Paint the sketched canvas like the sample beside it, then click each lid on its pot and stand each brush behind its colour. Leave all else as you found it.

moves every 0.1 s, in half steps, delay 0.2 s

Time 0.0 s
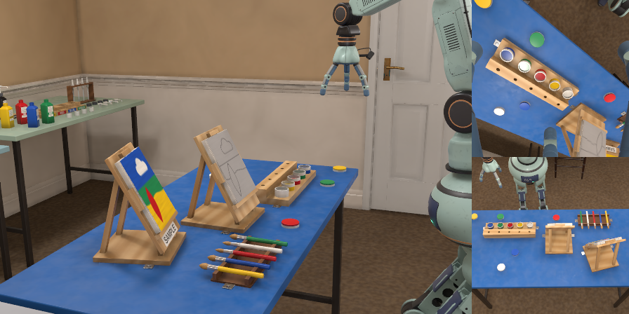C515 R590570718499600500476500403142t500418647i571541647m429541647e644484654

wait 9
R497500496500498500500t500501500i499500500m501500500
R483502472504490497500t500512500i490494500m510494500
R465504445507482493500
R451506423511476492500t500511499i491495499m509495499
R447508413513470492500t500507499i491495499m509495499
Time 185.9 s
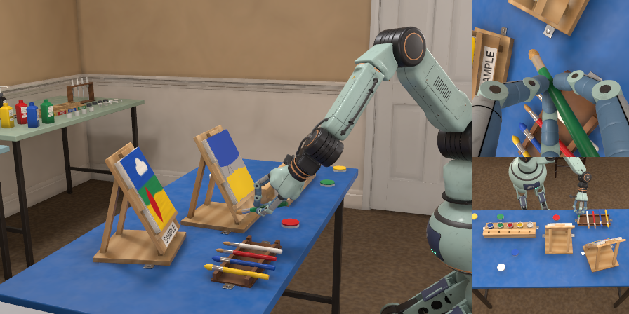C515 R515626600446574539565567464008t500490644i512506645m489506645e605527615

R511458598497534482500t500504498i490497495
R513464600495534482500
R513468600493532482500m510496495
R515472600491532482500
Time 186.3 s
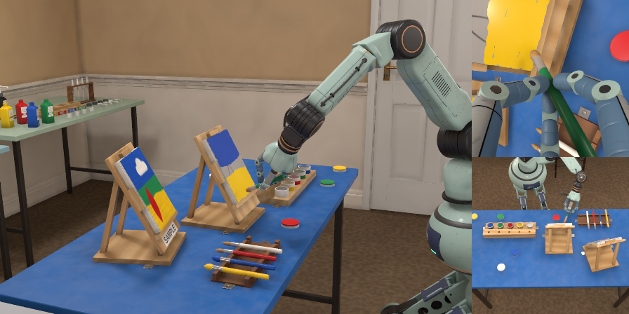C515 R517618618464580548562559449008t500490645i511506645m489506645e607524621

R517474597489532482500
R517476597489530482500m510497495
R517480597487530482500
R519484593483528483500
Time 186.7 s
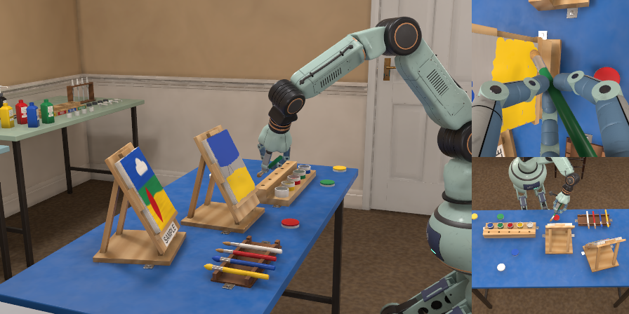C515 R522612639486587547555546431008t500490645i511506645m489506645e607522630

R519486591481528485500
R517488593480528487500
R517490593478526489500t500503498i489497495
R517494591476526489500
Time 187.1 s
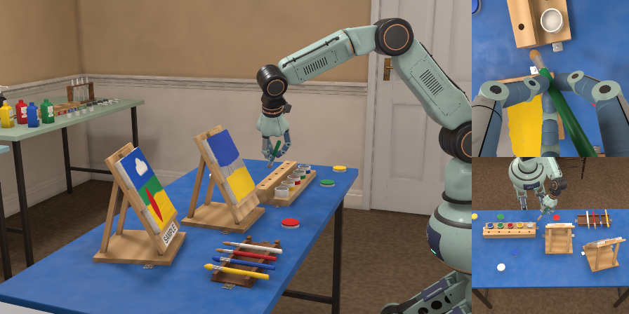C515 R526609659506593536543530415008t500490644i511506645m489506645e605523639

R519496591476524491500t500503499
R519500591474522493500
R521504589472522495500
R523506589470520497500
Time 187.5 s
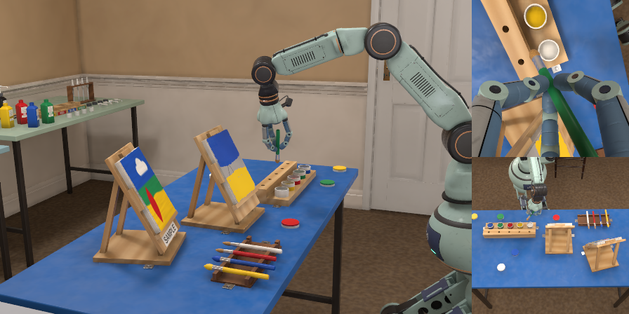C515 R531608679518597515528510405008t500490645i511506645m489506645e603526650

R527508593468520499500
R529512591468518503500
R533516591468518505500m510497495
R539516589468518505500
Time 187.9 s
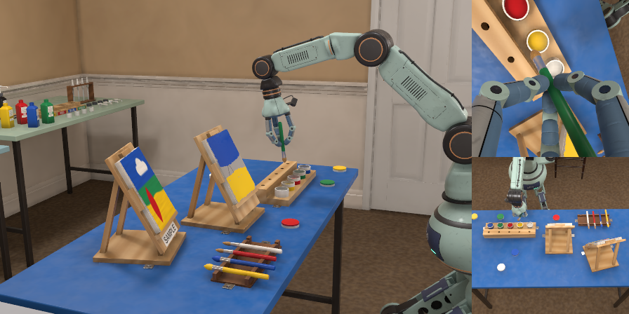C515 R536609697519598489513487402008t500490645i511506645m489506645e600532664

R543518587468516507500
R549522586468516511500
R553524586470516513500
R555524582472514515500
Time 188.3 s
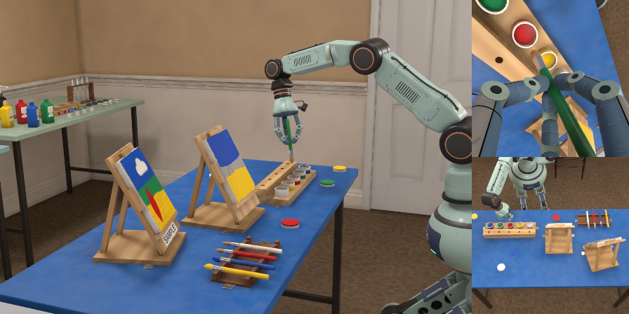C515 R546613718510592461502461408008t500490645i511506645m489506645e603541685

R548522570476514513500
R538518555482512511500
R521512529i488497494
R506504508
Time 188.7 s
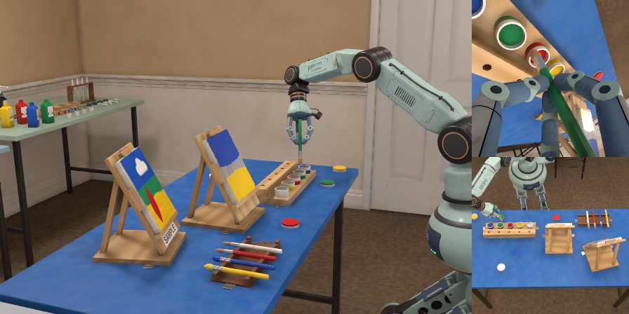C515 R556618733496584445497445416008t500490645i511506645m489506645e609548699

R500500500500500500500
hold
R500504500t500501499i490498496m509498496
R490518502506500498500t501500500i492499497m508499497
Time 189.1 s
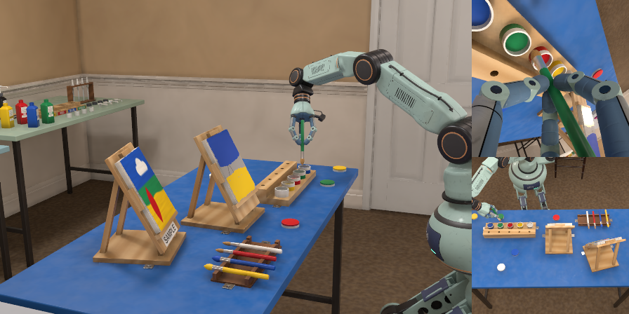C515 R556618734495583444497444417008t500490645i511506645m489506645e610549701

R482534505512500498500t500499500i493499497m506500497
R484536503510500498500t500499501i494499498m506500498
R492528500506498498500t500499501m505500498
R498520500t500499501i495500498
